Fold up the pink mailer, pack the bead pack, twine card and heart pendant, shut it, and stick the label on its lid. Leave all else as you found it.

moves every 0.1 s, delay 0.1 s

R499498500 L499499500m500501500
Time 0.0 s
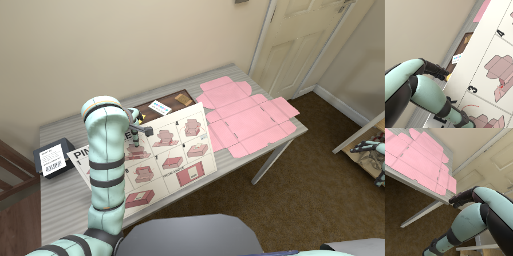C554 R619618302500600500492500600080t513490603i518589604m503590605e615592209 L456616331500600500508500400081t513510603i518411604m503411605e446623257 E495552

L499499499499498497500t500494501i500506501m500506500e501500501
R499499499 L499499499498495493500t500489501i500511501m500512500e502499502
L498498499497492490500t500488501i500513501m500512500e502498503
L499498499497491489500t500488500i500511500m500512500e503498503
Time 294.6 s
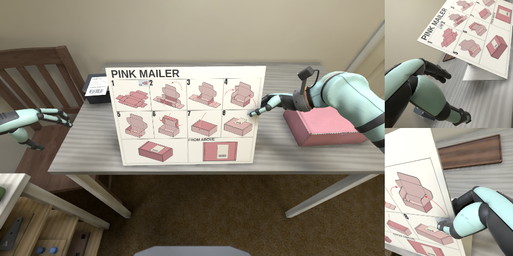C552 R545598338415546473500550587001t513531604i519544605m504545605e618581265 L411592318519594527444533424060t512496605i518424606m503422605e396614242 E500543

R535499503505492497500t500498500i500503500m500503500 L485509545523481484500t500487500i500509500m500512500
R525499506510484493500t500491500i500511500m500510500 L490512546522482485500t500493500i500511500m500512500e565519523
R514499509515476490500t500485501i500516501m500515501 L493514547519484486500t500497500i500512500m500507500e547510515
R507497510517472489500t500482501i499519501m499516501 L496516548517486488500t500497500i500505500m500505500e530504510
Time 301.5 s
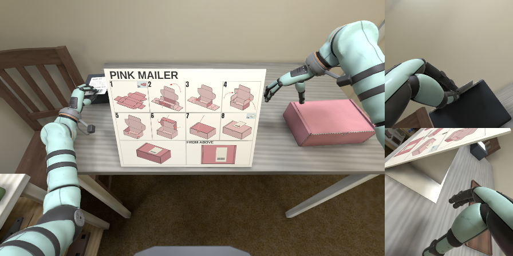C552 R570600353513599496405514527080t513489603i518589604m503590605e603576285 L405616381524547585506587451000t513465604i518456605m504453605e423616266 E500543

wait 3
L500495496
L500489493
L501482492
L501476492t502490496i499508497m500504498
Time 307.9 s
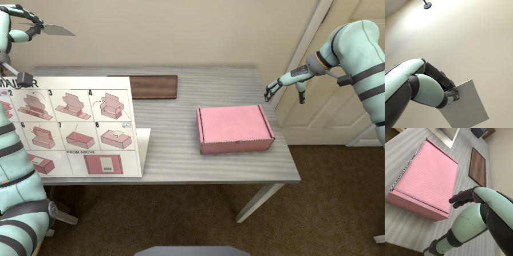C552 R571599353514599496405514528080t513489603i518589604m503590605e604576284 L407548362524535590504593463000t513465604i517457605m504455605e410609269 E500543

hold
Lt503493497
hold
hold
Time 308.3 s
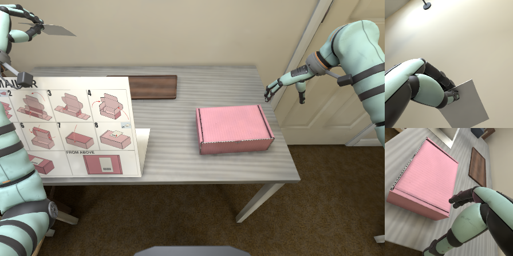C552 R570599353513599496405514527080t513489603i518589604m503590605e603576284 L407548362524535590504593463000t513465604i517457605m504455605e410609269 E500543

hold
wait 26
Lt501493498
R495498500 L508499497
R487499502500499500500 L522500494
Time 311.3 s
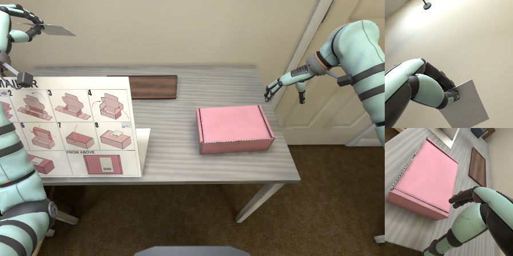C552 R570599353514599496405514527080t513489603i518589604m503590605e603576284 L407548362524535590504593463000t513466603i517457605m504455605e410609269 E500543

R486499502 L538501490499500500500
L552501487t502492497i500507497
R499498499 L560501485498501500500e533511498
L563502485t502490496i500508496e520509494
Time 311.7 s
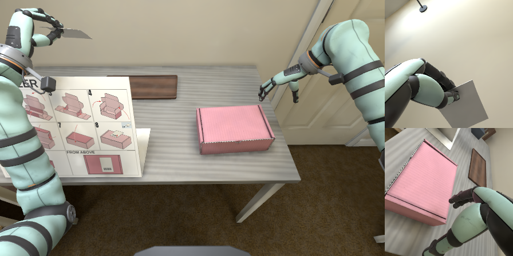C552 R566599354514599496405514527080t513489603i518589604m503590605e601576286 L426549358524537590504592461000t513465604i517457605m504455605e424615268 E500543

L562503485499501500500t502489496i499509496m500503499e512507493
L561502485499501500500t502488496e510504497
L561502485498501500500m500504498e511501500
L561503485498501500500i499510495e511499504
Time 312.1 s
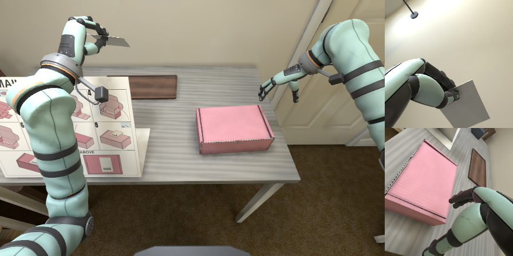C552 R566599354514599496405514527080t513489603i518589604m503590605e601576286 L451551352524538589504591460000t513465604i518457605m504455605e429617267 E500543

L561505485498501500500e509497506
L560509487e508496509
R499498499 L558513488499501499500e506494510
L554517490498502499500e503492513
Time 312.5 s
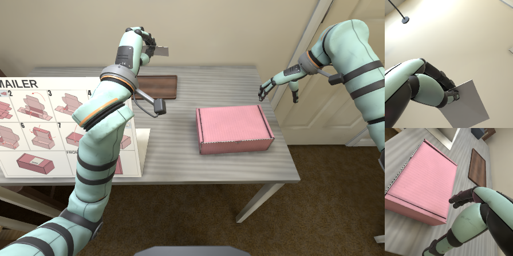C552 R566599354513599496405514527080t513489603i518589604m503590605e601576286 L478554346525540588504590457000t513465604i517457604m504455605e434616269 E500543

L549521493498502500500e501490514
L545525495498501500500e502490514
L542528496498501500500e504489514
L541531497498501500500e509492509
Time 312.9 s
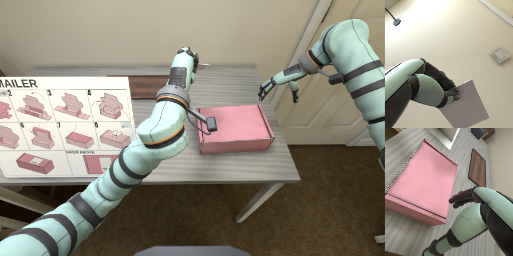C552 R566599354514599496405514527080t513489603i518589604m503590605e601576286 L504565343526543587504589455000t513465604i517457604m504455605e437611275 E500543

L539532498498501500500e517498501
L538532498498501500500e523502496
L539533498498502500500e525502495
L539533499497502500500e527500495
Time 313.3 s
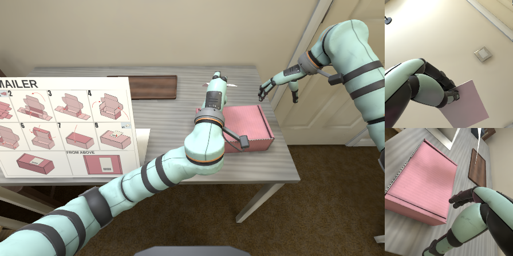C552 R566600354513599496405514527080t513489603i518589604m503590605e601577286 L520579343526544586504588453000t513465604i517457604m504455605e444612275 E500543

L534529498e524496499
L528523498e517491507
L517514499499501499500e510490509
L506505499e504495505
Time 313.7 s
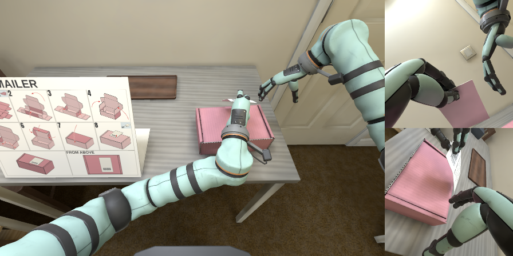C552 R566599354513599496405514527080t513489603i518589604m503590605e600576286 L535592343527546585504587451000t513465604i517457604m504455605e454610275 E500543

L500500498499500500500t502490496i500509497m500503499e501498502
Lt502492497i500507497m500502499
L499497499i499507497
Li499506497
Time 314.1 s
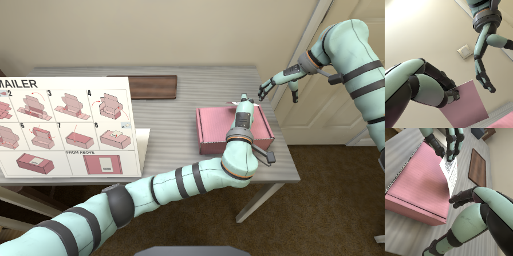C552 R566599354513599496405514527080t513489603i518589604m503590605e600576286 L537594342527547584504587450000t513465604i518457605m504455605e455609276 E500543

hold
hold
hold
hold
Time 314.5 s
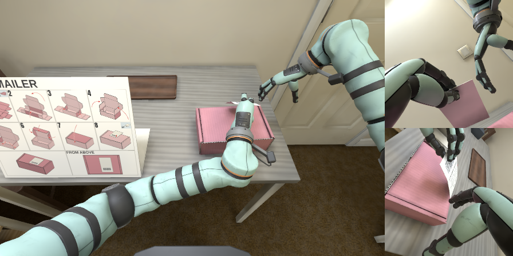C552 R566600354513599496405514527080t513489603i518589604m503590605e600576286 L537594342527547584504587450000t513465604i519457605m504455605e455609276 E500543

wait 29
Lt503492497i498507497
hold
hold
hold
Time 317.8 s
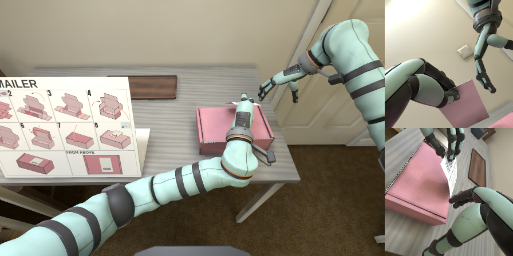C552 R566600354513599496405514527080t513489603i518589604m503590605e600576286 L537594342527547584504587450000t514465604i517457605m504455605e455609276 E500543

L499500499
L499509497
R496499498 L499518494
R483504496 L500519492e497502498
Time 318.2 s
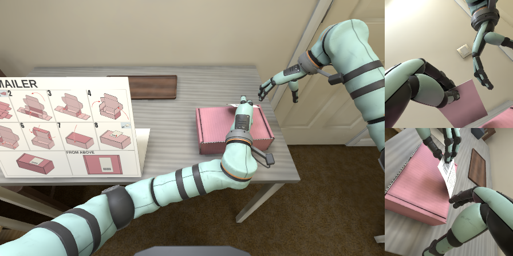C552 R565600354513599496405514527080t513489603i518589604m503590605e600576286 L537597342527547584504587450000t514465604i517457605m504455605e455609275 E500543

R469509494 L500518491e496499502
R463512493 L499516491e497501500
R464514493 L499516491
R476515495 L500515491
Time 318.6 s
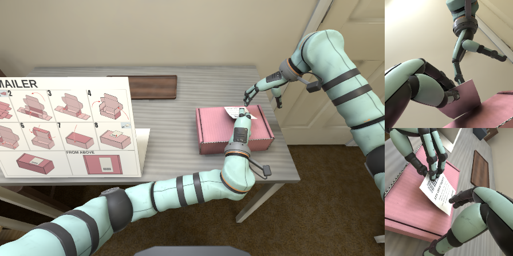C552 R552605352514599496405514527080t513489603i518589604m503590605e597580287 L538606338527547584504587450000t514465604i517457605m504455605e453610274 E500543

R490516496 L500513491
R498516497 L500507495
R499514497 L500501498
R499508498
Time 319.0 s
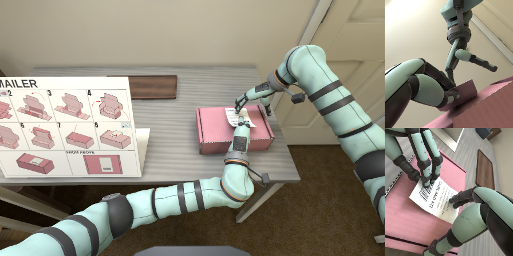C552 R548612351513599496405514527080t513489603i518589604m503589605e594586286 L538611336527547584504587450000t514465604i517457605m504455605e453613271 E500543

Lt501494498i500506498
Lt500498499i500502499m500501500
Lt500501500i500499500m500499500
Lt500501500m500498500
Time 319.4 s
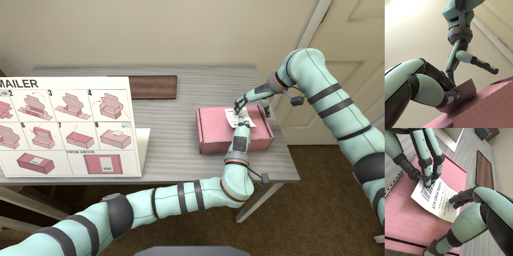C552 R548613351512599497404512527080t513489603i518589604m503589605e594587286 L538611336527547584504587450000t514466604i517456605m504455605e454613272 E500543

Rm501502501 Lt500502500i500498500m500497500
Lt500503500i500497500m500497500
Lt500506500i500494500m500495500
Lt500507500i500494500
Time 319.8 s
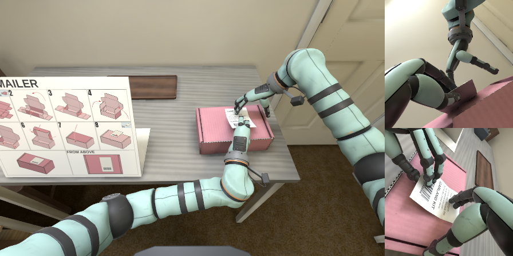C552 R548613351512599497404512527080t513489603i518589604m503589605e594587286 L538611336527547584504587450005t513469604i517453605m504452605e454613272 E500543

Rm501503501 Lt500507500m500496500
Lt499505500
Lm500499501
hold
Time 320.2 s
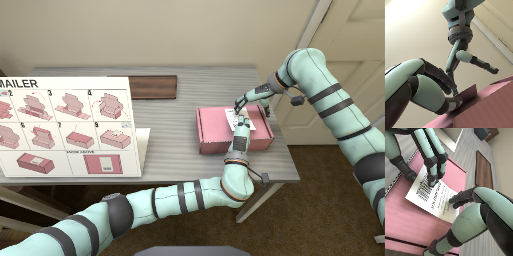C552 R548613351512599497404512527080t513489603i518589604m503589605e594587286 L538611336527547584504587450015t513476604i517449605m504448605e454613272 E500543

hold
Rm501504500 Lt500500501
Lt500499501
hold
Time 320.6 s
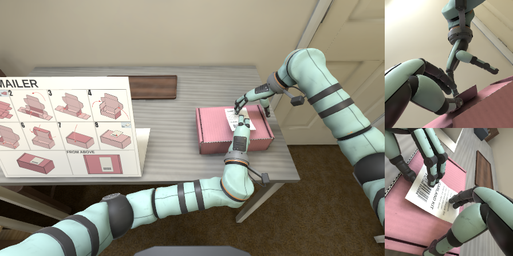C552 R548613351512599497404512527080t513489603i518589604m503589606e594587286 L538611336527547584504587450016t512477605i517448605m503448606e453613272 E500543

Lt500498500
Lt500498500
Rm501504500
Lt500498500
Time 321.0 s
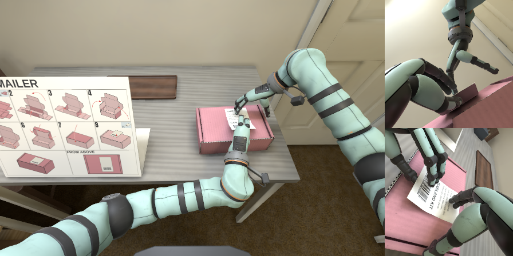C552 R548613351512599497404512527080t513489603i518589604m503589605e594587286 L538611336527547584504587450014t512475605i517448605m503448606e453613272 E500543

hold
Rm501505499 L499498499
L499498497t500500499
L499499495
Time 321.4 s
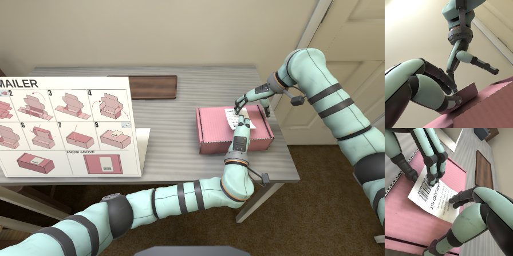C552 R548613351512599497404512527080t513489603i518589604m504589605e594587286 L538611336527547584504587450013t512473605i517448605m503448606e453613272 E500543

L500498493
L500497490t501500500
Rm499503501 L500496486
Rm499502501 L499496484
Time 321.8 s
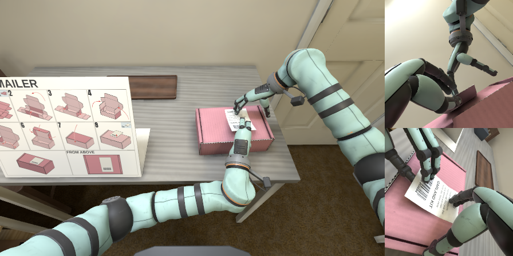C552 R548613351512599497404512527080t513489603i518589604m505592604e594587285 L538610333527547584504587450013t512474604i517448605m503448606e454614270 E500543

Rm499501501 L496497483
Rm499500501 L488497482
Rm499499501 L474496481e474508494
R500503497 L464497481
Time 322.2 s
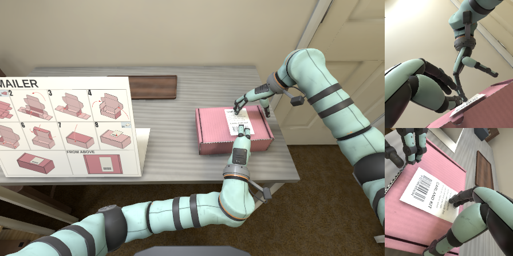C552 R548613351512599497404512527080t513489603i518589604m504592605e594587286 L534609325527547584504587450013t513474604i517448605m503448606e451617267 E500543

R500504490m499499501 L466498485500500500500
R501504484m500498501 L475498489
R502504481m502497502 L487498494
R503504479m503495502
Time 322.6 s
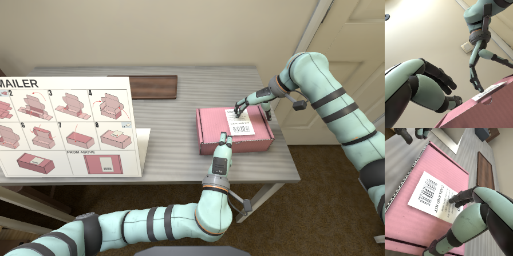C552 R549613346512599498405512527080t513489603i518589604m500595604e598588282 L522608318528547584503587450013t513474604i517448605m503448606e437620262 E500543

R502503479m503493502e507506490
R502503480498499498500m504491502
R502504480m504490503
R502504480m504490503
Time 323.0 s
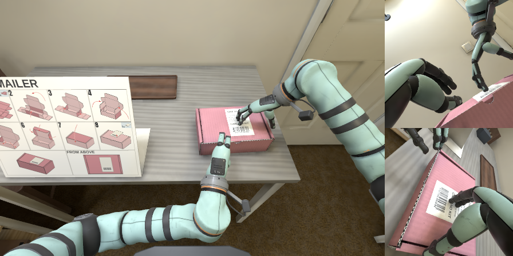C552 R549613339511599498405512527080t513489603i518589604m501594604e601590278 L522608319528547584504587450013t513474604i517448605m503448606e437620262 E500543

R502503481m504491502
R501503483m505491502
R501503490
hold
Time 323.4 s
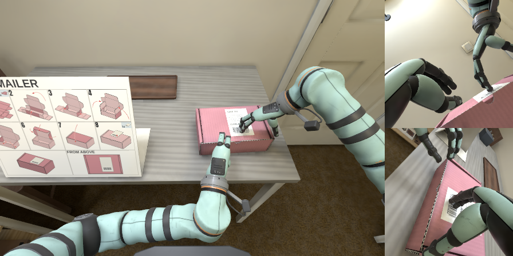C552 R550613332512599498404512527080t513489603i518589604m504589605e606591273 L522608319527547584504587450013t513474604i517448605m503448606e437620263 E500543

R500503498
hold
hold
hold
Rm502496501
hold
Rm502497501
hold
hold
Rm501498501
hold
hold
Rm501498501
Rm501499501
hold
hold
hold
Rm501500501
hold
hold
hold
Rm501500501
hold
Rm501501501
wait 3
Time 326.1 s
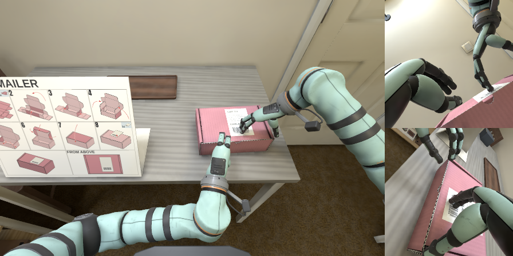C552 R550613332512599497404512527080t513490603i518589604m504589605e606591273 L522608319527547584504587450013t513474604i517448605m503448606e437620263 E500543

Rm501501501
hold
hold
Rm501502500
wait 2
R501489499 L491494499t500505500i500494501m500495500
R504476501499500499500 L484489499t500511500i500489501m500489500
R517470507501502503500m499500500e508485502 L481487499t500515500i500484500m500484500e483497504
R531471513502505507500m499499500e510490495 L480487498t500515500i500485500m500485500e482496504
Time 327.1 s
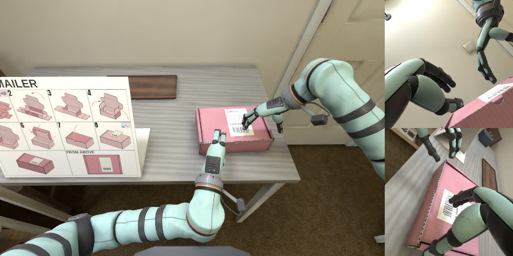C552 R552607332511599497404512527080t513490603i518589604m504591606e607587274 L518606318528547584504586450027t513481605i517441606m503441606e434620262 E500543

R540475516503506508500e511492493 L480487498
R543479518504506509500 L480487499
R542481518504507509500 L480488500
R540481517503507509500 L480488499
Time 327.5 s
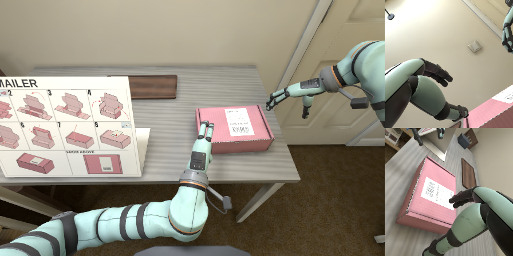C552 R569597340497600501407497536080t513489603i518589604m504590606e612583271 L509600318528547584503587450051t513493605i517429606m503429606e426619263 E500543

R533483514503505507500 L480488499
R524487510503504504500 L480487499e483494501
R512493505502502502500 L481488499e484493502
L483489499
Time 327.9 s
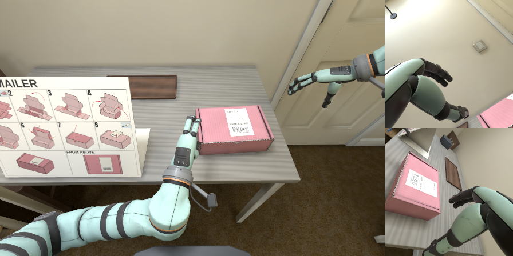C552 R582591346487599506411486542080t513489603i518589604m504590606e614580270 L500595318528547584503587450052t513493605i517428606m503428606e418617263 E500543

L490493499
hold
L499499499
hold
hold
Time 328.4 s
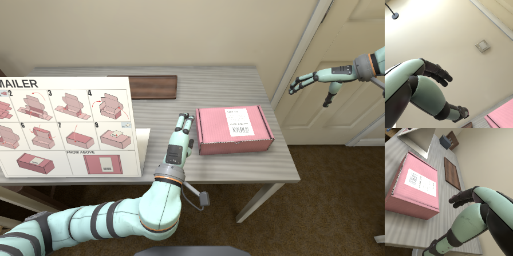C552 R583591347487599506410486542080t513489603i518589604m504590606e614580270 L497593318528547584504587450052t513493605i517428606m503428606e414616262 E500543

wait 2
R498498499 L499499500
hold
L499499499
hold
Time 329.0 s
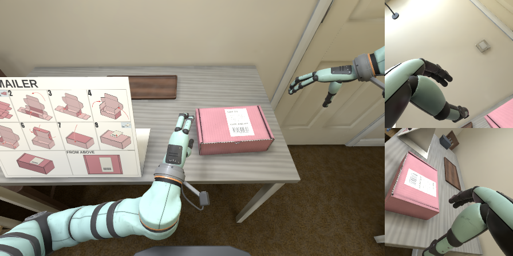C552 R582591347487599506410486542080t513489603i518589604m504590606e614580270 L497593318527547584504587450052t513493605i517428606m503428606e414616262 E500543

hold
hold
hold
hold
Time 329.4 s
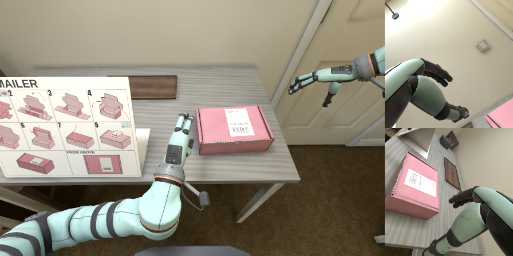C552 R582591347487599506410486542080t513489603i518589604m504590606e614580270 L497594318527547584504587450052t513493605i517428606m503428606e414616262 E500543

hold
hold
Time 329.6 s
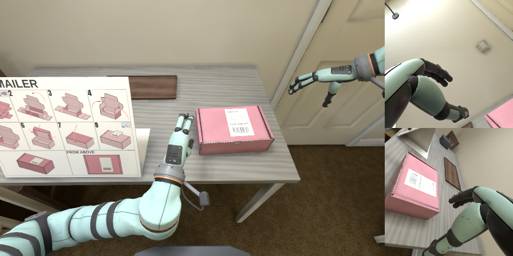C552 R582591347487599506410486542080t513489603i518589604m504590606e614580270 L497594318527547584504587450052t513493605i517428606m503428606e414616262 E500543

hold
hold
hold
hold
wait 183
done
